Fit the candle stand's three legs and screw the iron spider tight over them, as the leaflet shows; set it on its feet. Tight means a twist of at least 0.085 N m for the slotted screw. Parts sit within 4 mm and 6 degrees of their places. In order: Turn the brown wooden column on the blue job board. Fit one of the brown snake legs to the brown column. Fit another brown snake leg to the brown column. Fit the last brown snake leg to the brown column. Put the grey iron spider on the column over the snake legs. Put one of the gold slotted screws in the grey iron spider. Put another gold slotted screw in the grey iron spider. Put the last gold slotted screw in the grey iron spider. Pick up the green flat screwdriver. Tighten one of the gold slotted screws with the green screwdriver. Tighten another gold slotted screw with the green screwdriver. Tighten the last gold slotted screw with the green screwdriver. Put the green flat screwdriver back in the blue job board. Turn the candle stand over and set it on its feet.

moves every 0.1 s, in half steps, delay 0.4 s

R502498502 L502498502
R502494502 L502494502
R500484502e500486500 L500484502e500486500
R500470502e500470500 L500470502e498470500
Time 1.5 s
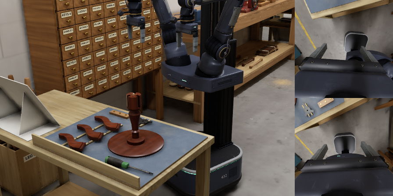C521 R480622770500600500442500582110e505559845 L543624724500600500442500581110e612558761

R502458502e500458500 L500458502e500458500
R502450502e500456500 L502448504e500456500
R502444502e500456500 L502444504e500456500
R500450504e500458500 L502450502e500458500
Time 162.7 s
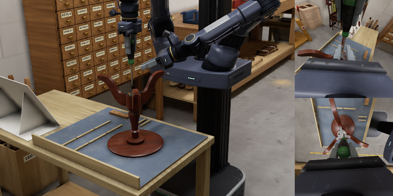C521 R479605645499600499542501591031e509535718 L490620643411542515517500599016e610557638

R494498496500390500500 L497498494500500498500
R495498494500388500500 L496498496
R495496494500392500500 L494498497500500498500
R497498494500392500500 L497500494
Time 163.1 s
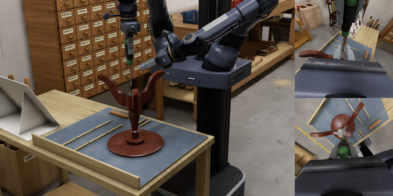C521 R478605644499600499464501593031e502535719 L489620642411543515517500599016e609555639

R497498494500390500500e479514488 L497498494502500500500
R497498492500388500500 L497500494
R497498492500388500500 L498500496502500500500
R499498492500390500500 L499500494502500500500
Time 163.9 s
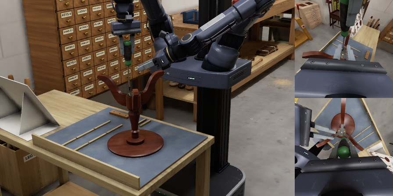C521 R476605640501600500408501460031e491539717 L488620638412544516517498599016e606553639

R500498496500412500500 L498498496500500502500
R500498498498436500500 L500500500
R502502502498466500500 L502504502
R501506506 L502506504498500502500
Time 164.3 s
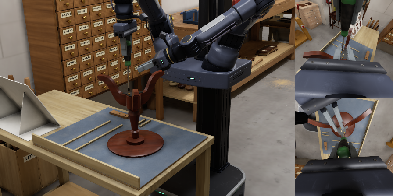C521 R476604638501600501467501406031e487543715 L487620636411543516517497599016e605554639

L500506504
R500500502498500500500
hold
R502500504
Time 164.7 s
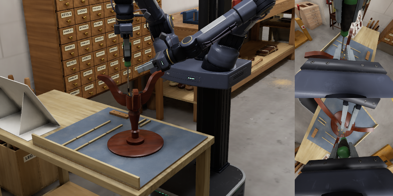C521 R476605637500600501515501401031e485544715 L487621635411542516517497599016e606556638

hold
hold
hold
R500498504
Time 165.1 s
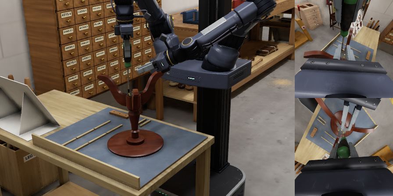C521 R476606637500600500516500401031e484544715 L487622636411542516517498599016e606557637

R501500506500504500500
R501500506500506500500
R501500506500504500500
R502502504
R502502504500502500500
R500502504
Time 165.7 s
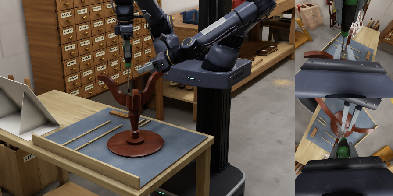C521 R477606637500600500514500401031e484543716 L487622636411542516517498599016e606557637

R500502504
hold
hold
R502502502
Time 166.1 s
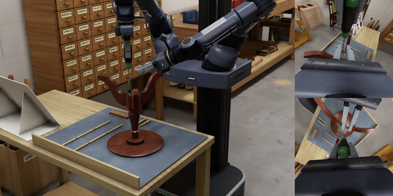C521 R477607638500600500512500401031e485543716 L487622636411542516517498599016e606557637

R502502500500500502500
R504502500500500504500
R506502499
R504502498
R504502498498500502500
R502502498
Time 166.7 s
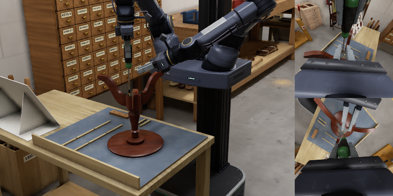C521 R477607638500600501512501401031e485543716 L487622636411542516517498599016e606557637

R502502496
R500502496
R500502496
hold
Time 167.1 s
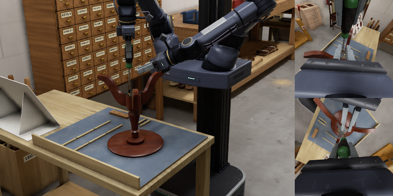C521 R478607637498600501512502401031e486543715 L487622636411542516517498599016e606557637

hold
hold
R500502496
hold
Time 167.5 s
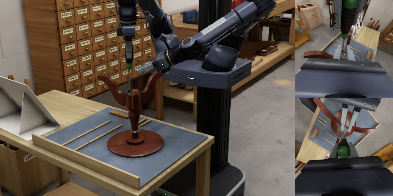C521 R478607637498600502512503401031e486544714 L487622636411542516517498599016e606557637

hold
R500502496
hold
hold
hold
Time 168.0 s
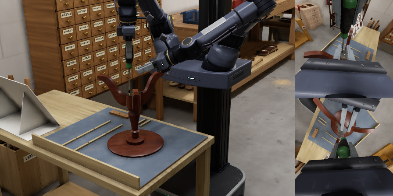C521 R478607637498600502512502401031e486544714 L487622636411542516517498599016e606557637

hold
R500502500
R500502502
R499502506
R499502508
R499502510
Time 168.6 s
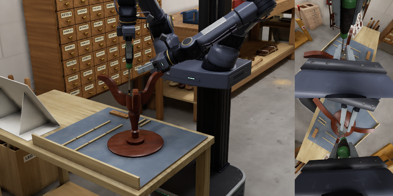C521 R478607636498600502512502401031e486544713 L487622636411542516517498599016e606557637

R499502512
R499502512
R499502512
hold
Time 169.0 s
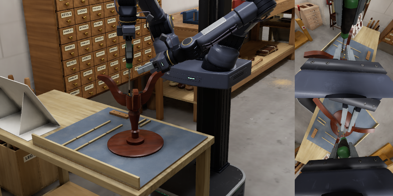C521 R478607637498600500512500401031e486543715 L487622636411542516517498599016e606557637

R499502510
R499502510
hold
hold
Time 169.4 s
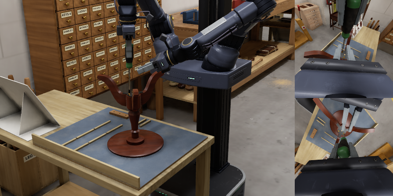C521 R478607638498600499512499401031e485541717 L487622636411542516517498599016e606557637

hold
R499502510
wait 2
R499502510
hold
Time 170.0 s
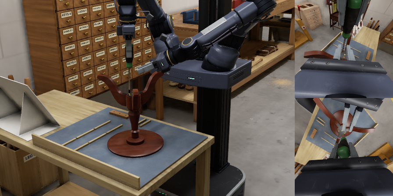C521 R478607639498600498512498401031e485541718 L487622636411542516517498599016e606557637

R499502512
hold
hold
hold
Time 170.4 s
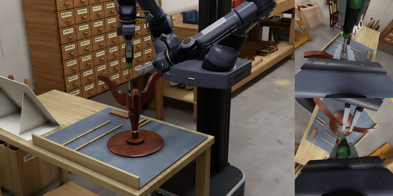C521 R478607639498600497512498401031e485541719 L487622636411542516517498599016e606557637

hold
hold
hold
hold
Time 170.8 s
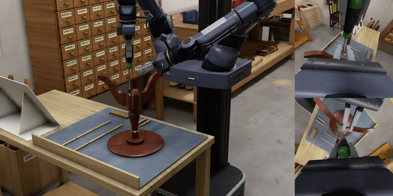C521 R478607639498600497512497401031e485540719 L487622636411542516517498599016e606557637

hold
hold
R499502506
R498502504
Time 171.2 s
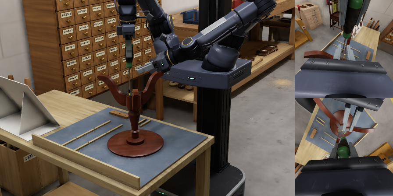C521 R478607639498600497512497401031e485540719 L487622636411542516517498599016e606557637

R498504500506500499500
R496504500
R496504498504498498500
R496506500502498498500
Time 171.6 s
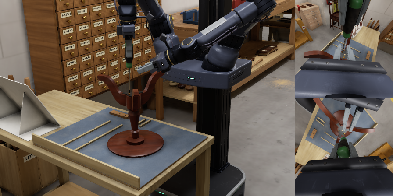C521 R478607639498600497512498401031e485540719 L487622636411542516517498599016e606557637

R498502500502500498500
hold
hold
R500502504
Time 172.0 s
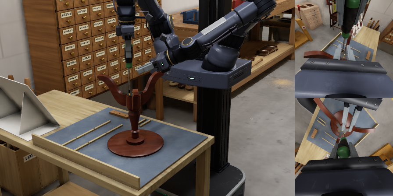C521 R477607638499600500512500401031e485543716 L487622636411542516517498599016e606557637

R500502504500504500500
R500502504500522500500 L498500504
R500502502500548500500 L492504505
R500502502500578500500 L484508505
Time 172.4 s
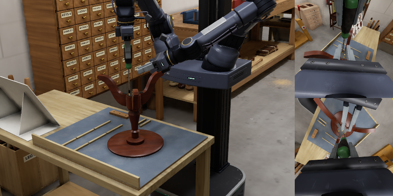C521 R477607638500600501512501401031e485543715 L487622636411542516517498599016e606557637

R502502502500600500500 L477512506498500500500
R502502502500612500500e527496492 L473514508
R502502502500616500500 L471516510
R502502500500614500500 L471516508498500502500
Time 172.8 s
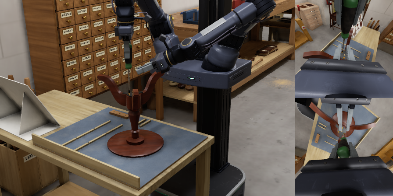C521 R477607638501600500488500401031e485543715 L486622636411542516517498599016e606558636

R502502500500612500500 L471516508
R500502502500614500500 L471516508
R500502502500614498500 L475512506
R500502502500616498500 L482508504
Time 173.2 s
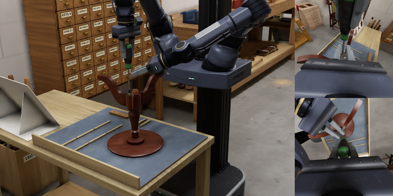C521 R477607637500600500420500439031e490542715 L480626637411542516517499599016e601562634

R502502502500616500500 L490506505498500500500
R502502502500616500500 L496502504
R502502502500614500500
R502502502498612498500
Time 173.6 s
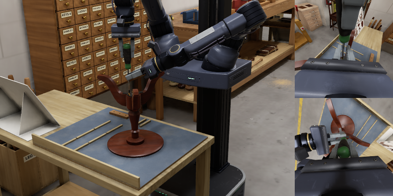C521 R476607637500600500401500517031e494541714 L474629638410541516517500599016e596567630

R502502504498612498500
R502502504498616498500
R502502502500614500500e527506486
R502502502500614500500
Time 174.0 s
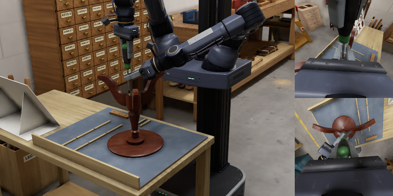C521 R476607637499600500446499584031e499541712 L473630638410542515517501599016e595568630

R502502502498614500500
R502502504498612500500
R502502502498612500500
R502502502498616500500
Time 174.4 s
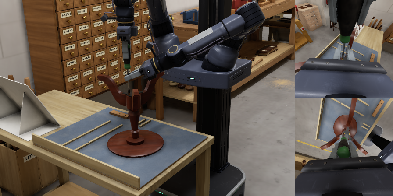C521 R476607637499600501526500597031e504542711 L473629638410542515517501599016e595568630

R502502502498612500500
R502502502498592500500
R502502502498568500515 L500498502500500500484
R502502502498538502510
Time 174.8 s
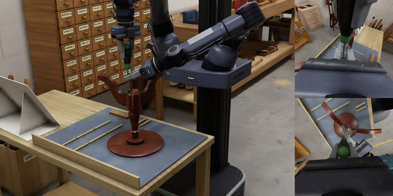C521 R476607638500600501588500547031e508543709 L474629638410542515517501599016e595568630

hold
hold
L500500504
hold
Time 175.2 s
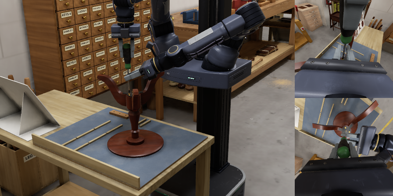C521 R476607638500600501599500489031e512544708 L474629638410542515517500599016e595568630

hold
hold
R500500502500476498500
R500500502500450498500e492504497
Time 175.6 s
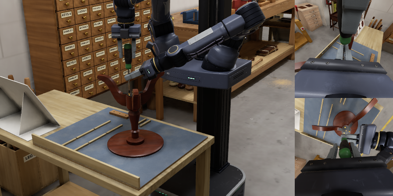C521 R476608638499600500599501487041e512544708 L474629638410542515517500599005e595568630

R498498502500420500500
R500498502500400500500
R498498502500388500500
R500498502500384500500
R500498502500384500500
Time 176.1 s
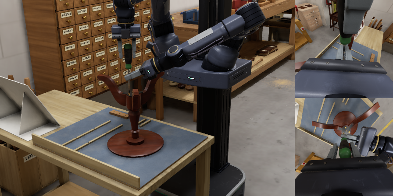C521 R476608637500600500600500504041e512544708 L474629638410542515517500599005e595568630

R500498502500386500500
R500498502500388500500
R500498502500386500500
R502500502500384498500
